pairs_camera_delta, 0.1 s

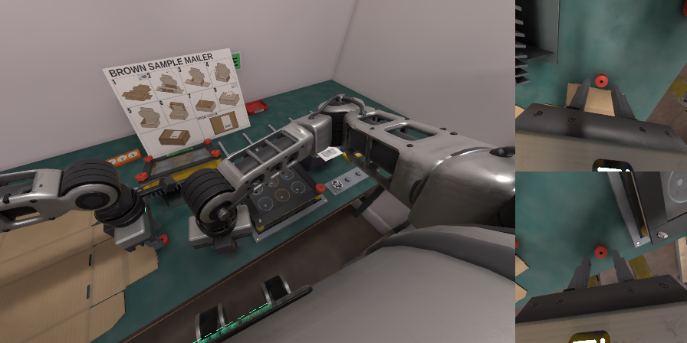R -70 169 405, 0 65 76, 97 -18 16, 39. L -245 154 416, 0 64 77, 49 67 -56, 39. Base. Head -23 50. Camera 462, 0 -64 -77

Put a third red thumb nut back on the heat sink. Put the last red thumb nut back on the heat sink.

R: position x=+0 y=+5 z=+5 | L: position x=+0 y=+5 z=+5 | base forward=+0 left=+0 turn_left=+0.0
